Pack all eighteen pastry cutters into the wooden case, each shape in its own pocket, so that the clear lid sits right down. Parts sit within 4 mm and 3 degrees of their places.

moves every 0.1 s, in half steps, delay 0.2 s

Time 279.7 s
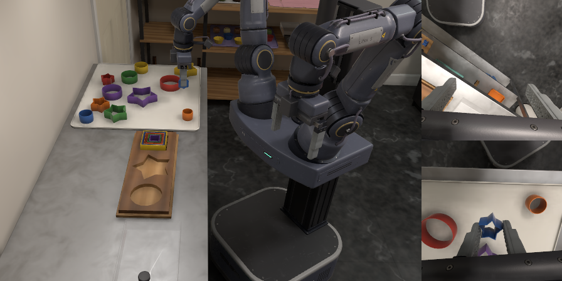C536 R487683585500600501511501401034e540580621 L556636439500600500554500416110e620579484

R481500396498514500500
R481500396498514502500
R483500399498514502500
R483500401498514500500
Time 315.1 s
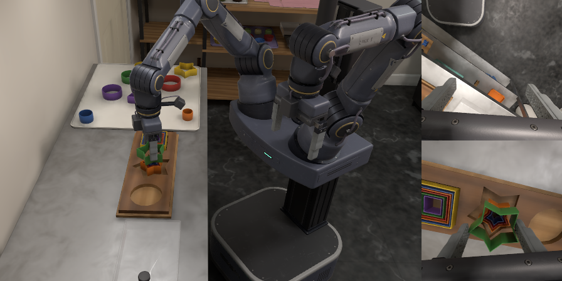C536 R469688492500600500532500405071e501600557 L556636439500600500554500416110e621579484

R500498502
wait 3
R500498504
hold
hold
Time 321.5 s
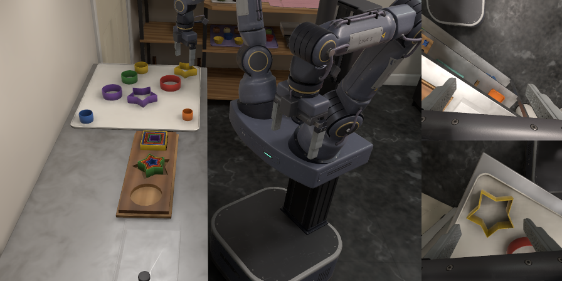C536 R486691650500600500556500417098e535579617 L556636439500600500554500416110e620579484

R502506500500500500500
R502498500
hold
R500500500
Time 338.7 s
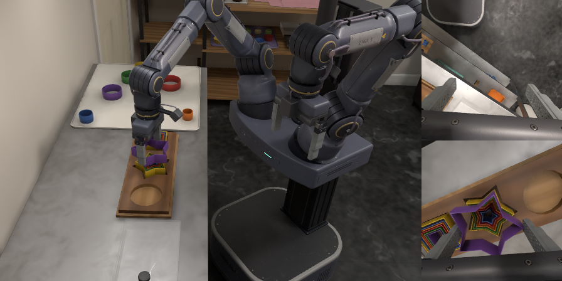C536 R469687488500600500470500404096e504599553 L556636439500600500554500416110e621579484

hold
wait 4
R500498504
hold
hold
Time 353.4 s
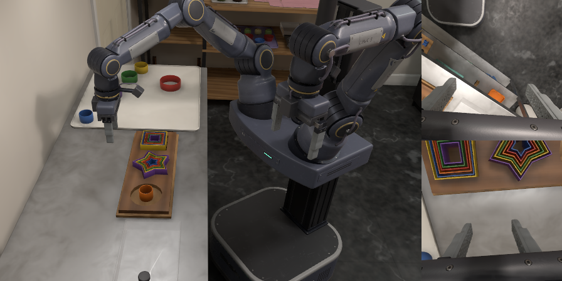C536 R438683507500600499502499400061e491607561 L556636439500600500554500416110e621579484

R442498590
R444498588
R444500590
R444502588
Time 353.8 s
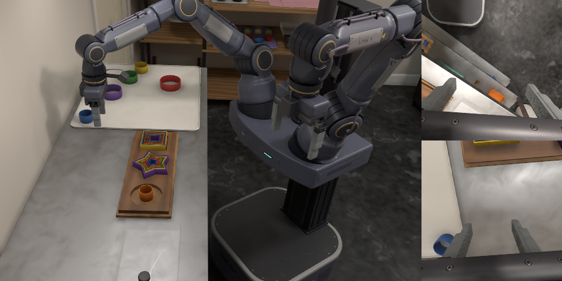C536 R424683526500600500502500400061e487607571 L556636439500600500554500416110e621579484

R442508588
R444518584
R455532571
R468542550
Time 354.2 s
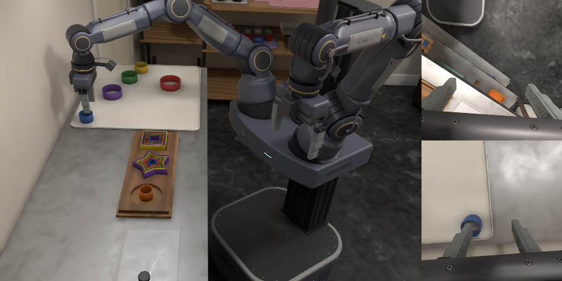C536 R412684546500600500502499400061e482610579 L556636439500600500554500416110e621579484

R482540529
R493532514
R500518504
hold
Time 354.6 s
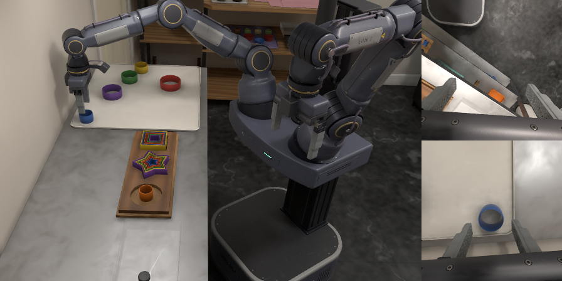C536 R405693555500600500502500400061e477617583 L556636439500600500554500416110e621579484

hold
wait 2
R502498498
R504498498
hold
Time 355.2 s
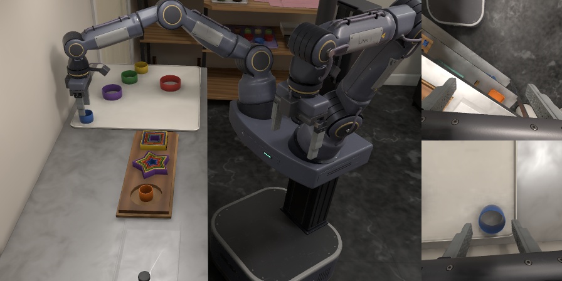C536 R405694555500600500502500400061e477618583 L556636439500600500554500416110e621579484

hold
hold
R502512500
R502526500
R502530502
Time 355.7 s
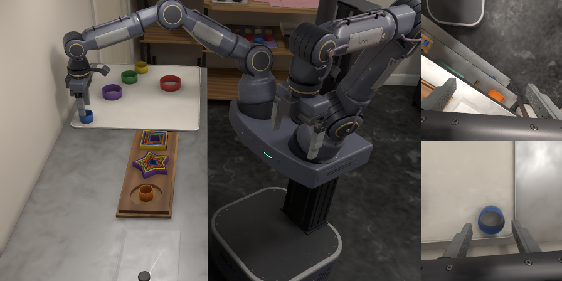C536 R405694555500600500502500400061e477617583 L556636439500600500554500416110e621579484

R502524502
R502514502
hold
hold
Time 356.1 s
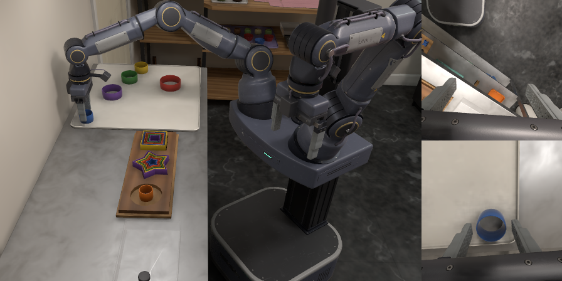C536 R405700555500600500502500400061e476619583 L556636439500600500554500416110e621579484

hold
R502498500502498500479
hold
R502498500500500500500
hold
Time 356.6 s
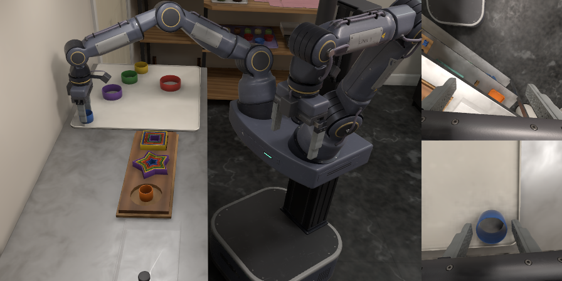C536 R405701555500600500503500400061e476620582 L556636439500600500554500416110e621579484

hold
hold
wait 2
R502482500
R502462500
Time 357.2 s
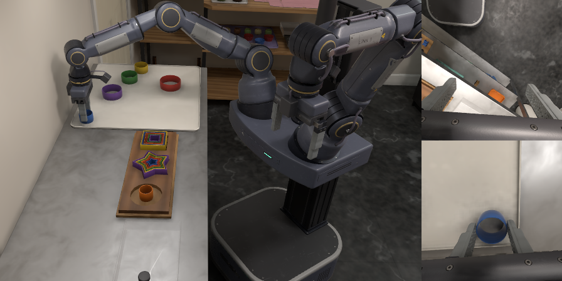C536 R405701555500600500503500400047e476620582 L556636439500600500554500416110e621579484

R504440496
R511430487
R529434460
R547452435
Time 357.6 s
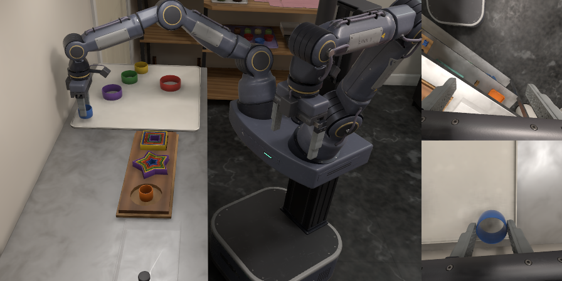C536 R406694555500600500503500400047e477617582 L556636439500600500554500416110e621579484

R556472420
R560488414
R560496412
R562498412e516488469
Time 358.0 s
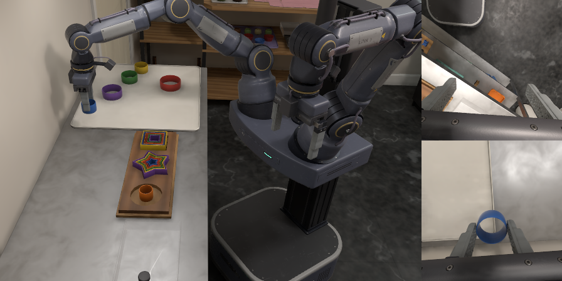C536 R414683542500600500503500400047e482610578 L556636439500600500554500416110e621579484

R560498414
R560498414
R562500412
R560500414
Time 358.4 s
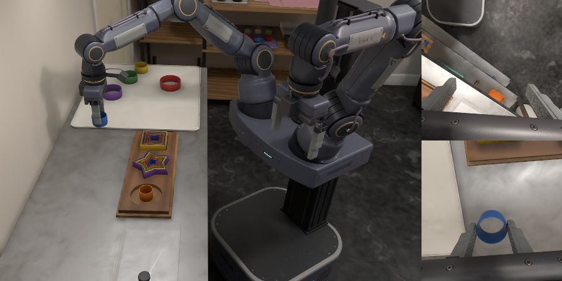C536 R427683523500600501503501400047e487607571 L556636439500600500554500416110e621579484

R560500414
R560498414
R560498414
R560498414498500500500
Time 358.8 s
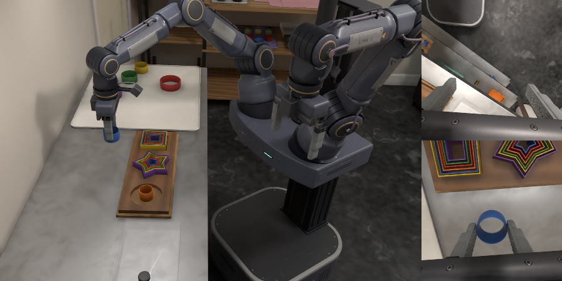C536 R440683504500600501503501400047e491607560 L556636439500600500554500416110e621579484

R560498414
R558498416
R560502414
R558506418
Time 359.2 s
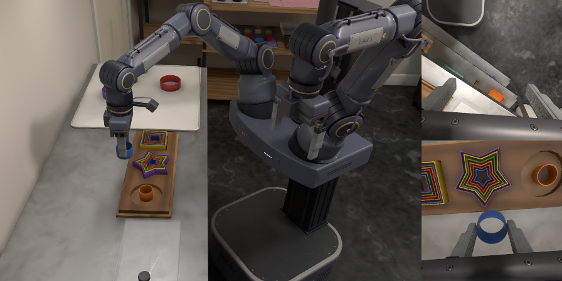C536 R453683485500600500503500400047e496610548 L556636439500600500554500416110e621579484

R553510424
R542516441
R529520462
R515520479
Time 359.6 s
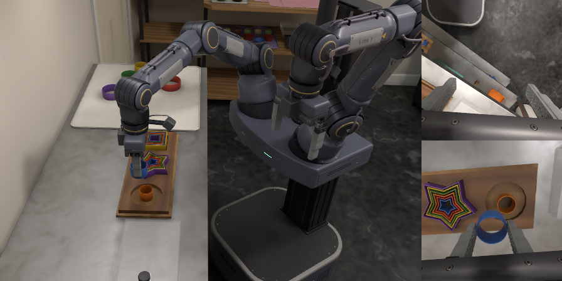C536 R465684467500600500503500400047e502619535 L556636439500600500554500416110e621579484

R507514492
hold
hold
hold
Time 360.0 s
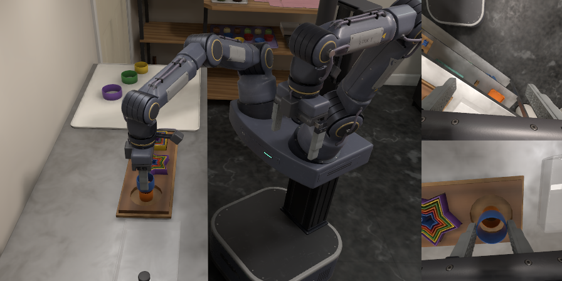C536 R469688460500600500503500400047e505624530 L556636439500600500554500416110e621579484

hold
R500498504
R498498506
hold
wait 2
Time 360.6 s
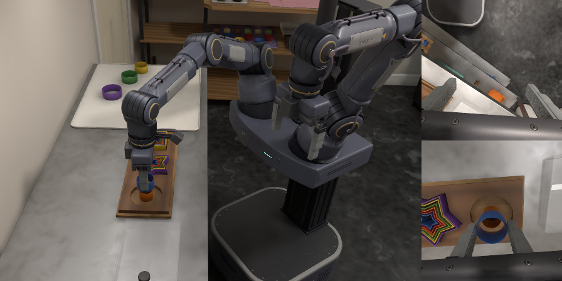C536 R469688461500600500503500400047e504624530 L556636439500600500554500416110e621579484

R502506502
R502512504
R500518504
R500520504
R502524502
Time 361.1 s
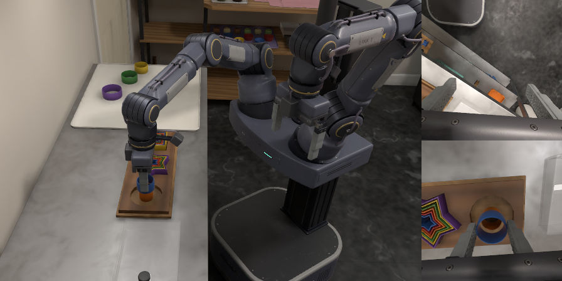C536 R469690461500600500503500400047e504624530 L556636439500600500554500416110e621579484

R500524502
R500524504
R502520502
R502514502
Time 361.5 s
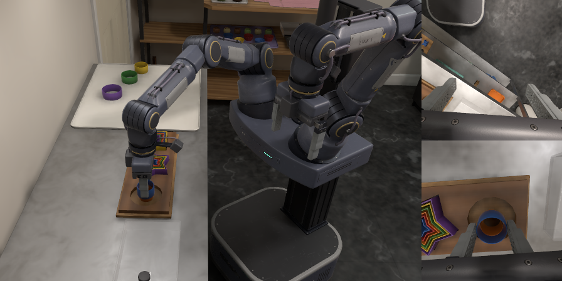C536 R468696461500600500503500400047e504625530 L556636439500600500554500416110e621579484

R500508502
hold
hold
R502500502500500500510
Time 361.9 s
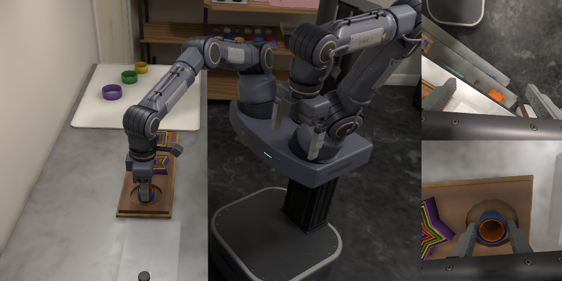C536 R469699461500600500503500400047e503626530 L556636439500600500554500416110e621579484

R502500502500500500509
hold
hold
hold
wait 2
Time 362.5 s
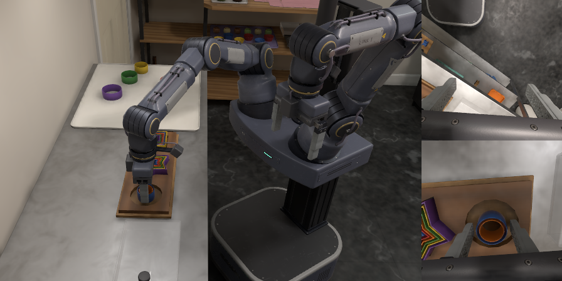C536 R469699461500600500503500400056e503626530 L556636439500600500554500416110e621579484

hold
R500480504
R500460506
R499442518
R495434538
R489442569
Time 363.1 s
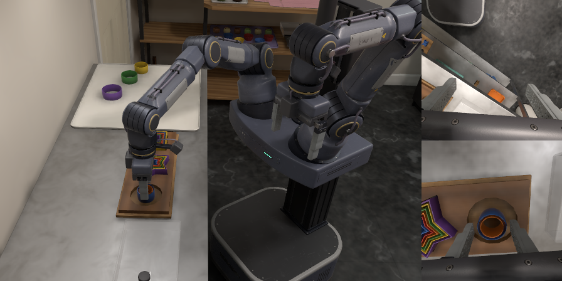C536 R468695461500600500503500400056e504625530 L556636439500600500554500416110e621579484

R485462597500500500514
R484480611
R484492611e486440587
R484496613
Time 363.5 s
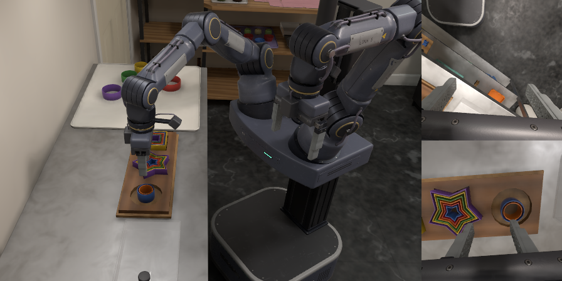C536 R466684474500600500503500400056e503609543 L556636439500600500554500416110e621579484

R484498611
R484498611
R484498609
R484498611
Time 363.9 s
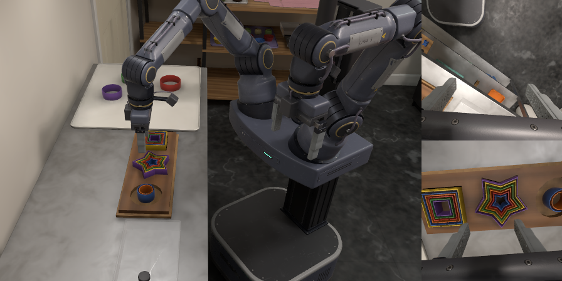C536 R463683498500600500503500400070e501597562 L556636439500600500554500416110e621579484

R484498611
R484498609
R484498611
R484498611
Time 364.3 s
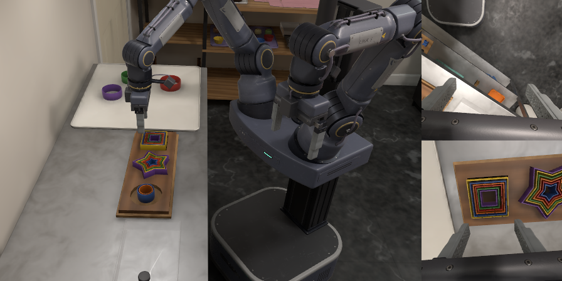C536 R459683522500600500503500400070e503590578 L556636439500600500554500416110e621579484

R484498611
R484498609
R484500609
R484500607
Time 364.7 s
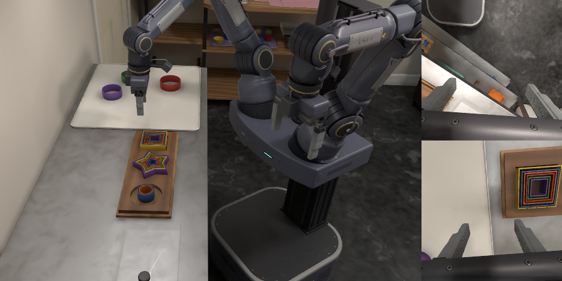C536 R455683546500600500503500400070e506586592 L556636439500600500554500416110e621579484

R484498609
R484498611
R484498609
R484498611
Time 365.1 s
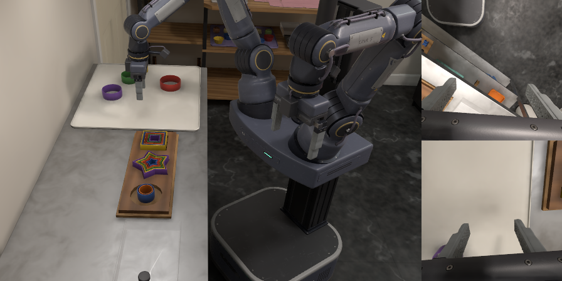C536 R452683569500600500503500400070e511584603 L556636439500600500554500416110e620579484

R484498609
R484498609
R484500611
R484498611
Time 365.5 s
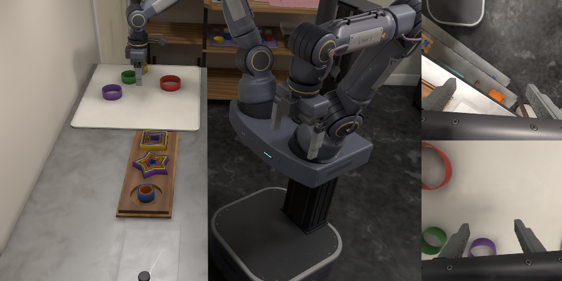C536 R448683593500600500503500400070e514584609 L556636439500600500554500416110e620579484

R484498609
R484500611
R484502607
R486506609
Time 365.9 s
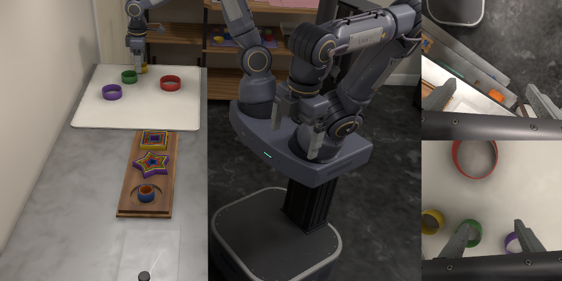C536 R444682617500600500503500400070e513585613 L556636439500600500554500416110e620579484

R487516603
R488532589
R491542566
R497542540
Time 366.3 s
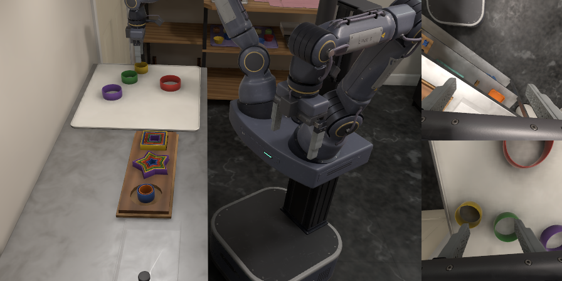C536 R441685640500600499503499400070e506590617 L556636439500600500554500416110e620579484

R499534516
R502518502
hold
hold
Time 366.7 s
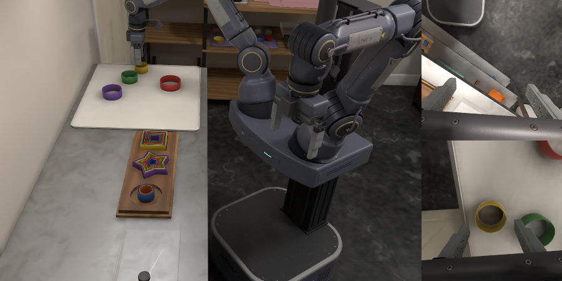C536 R439693650500600500503500400070e501596620 L556636440500600500554500416110e620579484

hold
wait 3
R502498498
hold
hold
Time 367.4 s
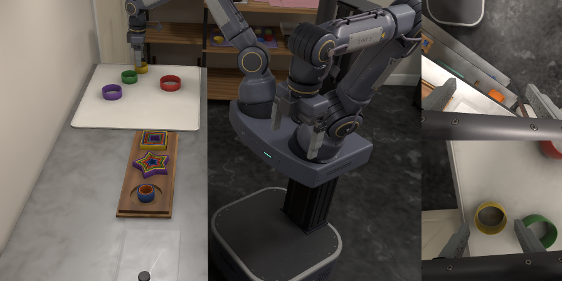C536 R439694650500600500503500400070e500596620 L556636439500600500554500416110e620579484

hold
R506502500
R508508503
R506516502
R504522500
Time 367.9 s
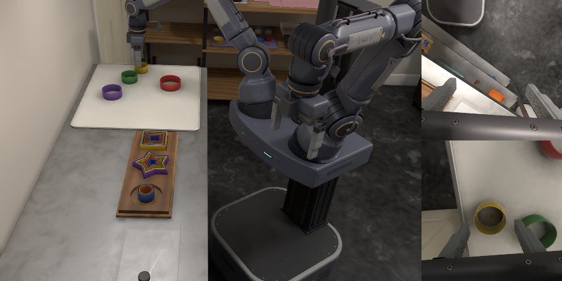C536 R439695649500600500503500400070e500596620 L556636439500600500554500416110e620579484

R502524500
R502518500
R502510500
hold
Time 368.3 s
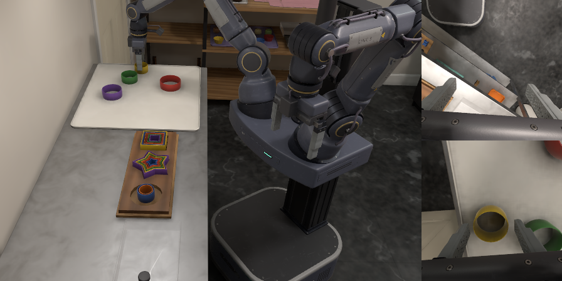C536 R440699650500600500503500400070e499597621 L556636439500600500554500416110e620579484

hold
hold
R502498500500500500480
hold
R502498500
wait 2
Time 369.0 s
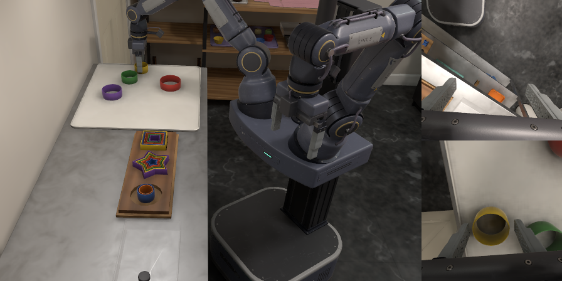C536 R440701650500600500503500400070e498598621 L556636439500600500554500416110e620579484

hold
hold
R502498500500500500494
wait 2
R502480500
R502460498
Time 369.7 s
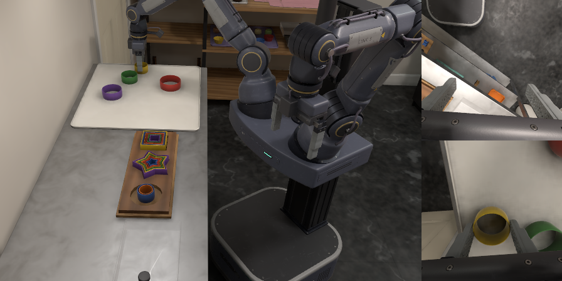C536 R440701650500600500503500400055e498598621 L556636439500600500554500416110e620579484

R505436492
R505426480
R510436447
R514454413
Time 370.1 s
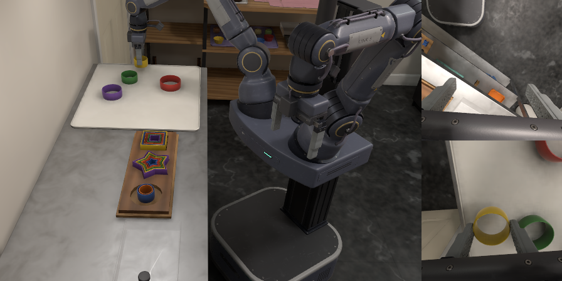C536 R440691648500600500503500400055e502595620 L556636440500600500554500416110e620579484

R519476397
R520488391500500500500
R517496395
R518498393
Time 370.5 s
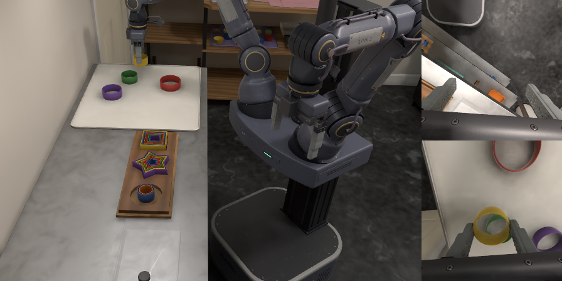C536 R443683630500600500503500400055e510588615 L556636439500600500554500416110e620579484

R518498393
R518498391
R520498391
R520500389
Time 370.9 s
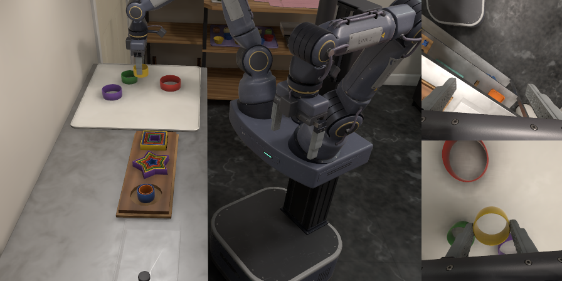C536 R446683606500600501503501400055e514584612 L556636439500600500554500416110e620579484

R518500391
R517500393
R517498393
R520498391
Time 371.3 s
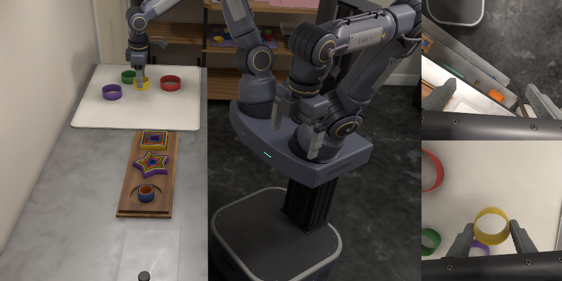C536 R450683583500600501503501400055e513584607 L556636439500600500554500416110e620579484

R517498393e478508466
R517498393
R517500393
R518500391
